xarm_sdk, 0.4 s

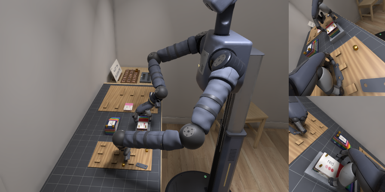R 432 21 71, -1 0 -100, 100 -4 -1, 55, tips 15 10 124, 24 80 126, 6 80 125, -10 42 60, -22 41 55. L 500 243 14, 0 0 -100, 0 100 0, 32, tips 15 -14 110, 15 -79 111, 6 -43 68, -10 -41 60, -21 -40 55. Base. Camera 390 1066 802, 3 -88 -47, -100 -3 0
right.set_servo_cartesian([432.3, 20.9, 70.9, -179.7, 0.0, 87.5])
right.set_gripper_position(486)
right.move_thumb(15.4, 10.1, 124.3)
right.move_index(23.9, 79.9, 125.7)
right.move_middle(6.0, 80.2, 125.3)
right.move_ring(-9.9, 41.6, 59.6)
right.move_little(-21.7, 40.6, 54.7)
left.set_servo_cartesian([500.3, 243.2, 14.2, -180.0, 0.0, -179.9])
left.set_gripper_position(286)
left.move_thumb(14.9, -13.9, 110.0)
left.move_index(15.3, -79.1, 110.6)
left.move_middle(6.1, -43.2, 68.2)
left.move_ring(-9.9, -40.9, 60.2)
left.move_little(-21.5, -40.2, 54.7)
base.move(0.0, 0.0, 0.0)

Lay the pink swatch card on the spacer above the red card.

right.set_servo_cartesian([432.8, 20.2, 74.7, -179.7, -0.1, 87.5])
right.set_gripper_position(534)
right.move_thumb(15.6, 6.9, 124.4)
right.move_index(23.9, 83.1, 125.7)
right.move_middle(6.0, 83.8, 125.3)
right.move_ring(-9.9, 41.7, 59.3)
right.move_little(-20.5, 40.3, 55.1)
left.set_servo_cartesian([504.6, 243.2, 27.3, -180.0, 0.1, -179.9])
left.set_gripper_position(257)
left.move_thumb(14.9, -16.1, 109.9)
left.move_index(15.2, -77.4, 110.0)
left.move_middle(6.1, -43.2, 68.7)
left.move_ring(-10.0, -41.0, 60.3)
left.move_little(-21.1, -39.9, 55.1)
